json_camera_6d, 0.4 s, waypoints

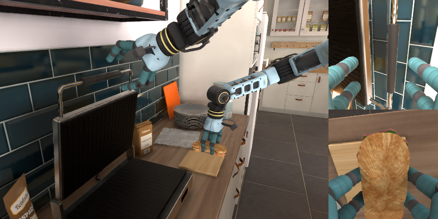R 189 152 929, -7 94 35, -50 27 -82, 41, tips 18 -27 131, 19 30 131, -19 29 131, -19 -28 131. L -106 -97 576, -79 35 51, -45 -89 -8, 61, tips 19 39 131, 19 -39 131, -19 -39 131, -19 38 131. Camera 540, -1 -95 -31
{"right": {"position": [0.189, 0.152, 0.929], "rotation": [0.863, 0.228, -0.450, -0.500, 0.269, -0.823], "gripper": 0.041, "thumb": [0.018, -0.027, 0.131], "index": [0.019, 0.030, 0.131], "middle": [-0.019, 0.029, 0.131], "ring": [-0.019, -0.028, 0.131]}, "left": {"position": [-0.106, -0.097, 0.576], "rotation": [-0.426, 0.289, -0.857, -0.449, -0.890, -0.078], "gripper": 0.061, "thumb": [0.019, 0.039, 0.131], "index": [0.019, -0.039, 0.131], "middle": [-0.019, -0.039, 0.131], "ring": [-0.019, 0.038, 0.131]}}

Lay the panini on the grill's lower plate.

{"right": {"position": [0.180, 0.128, 0.913], "rotation": [0.867, 0.233, -0.441, -0.493, 0.267, -0.828], "gripper": 0.026, "thumb": [0.018, -0.024, 0.131], "index": [0.019, 0.025, 0.130], "middle": [-0.019, 0.024, 0.130], "ring": [-0.019, -0.023, 0.130]}, "left": {"position": [-0.106, -0.097, 0.576], "rotation": [-0.425, 0.289, -0.857, -0.449, -0.890, -0.077], "gripper": 0.062, "thumb": [0.019, 0.039, 0.131], "index": [0.019, -0.039, 0.131], "middle": [-0.019, -0.039, 0.131], "ring": [-0.019, 0.039, 0.131]}}
